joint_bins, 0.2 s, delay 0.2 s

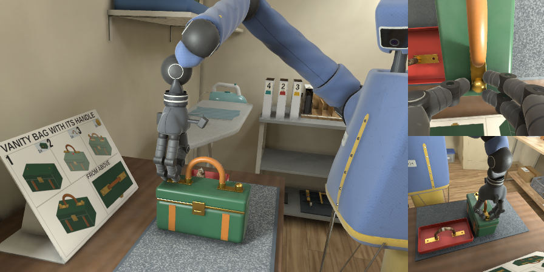R joints 128 -2 -111 95 -64 36 112, 661 232 162, 0 0 -100, 24 97 0, 17, tips 0 -20 176, 15 19 178, -15 20 178. Torso joints 488. Camera 497 1051 496, 10 -96 -27, -99 -12 5

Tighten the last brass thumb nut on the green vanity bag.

131 126 124 128 134 131 89 16 128 127 128 128 129 128 128 128 128 128
